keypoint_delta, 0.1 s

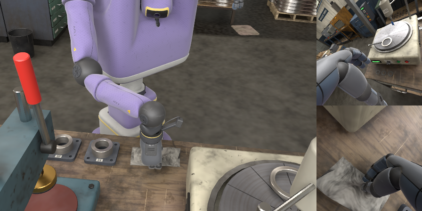R 30 695 708, 0 78 63, -1 63 -78, 0, tips 17 33 106, 26 42 107, 7 42 107. L 195 241 882, 0 100 1, -65 -1 76, 83, tips 17 11 104, 26 -92 107, 7 -92 107. Camera 718, 3 57 82, 100 -6 0

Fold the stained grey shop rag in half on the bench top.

R500502500501500500501500500t505535481i500477484m500486492
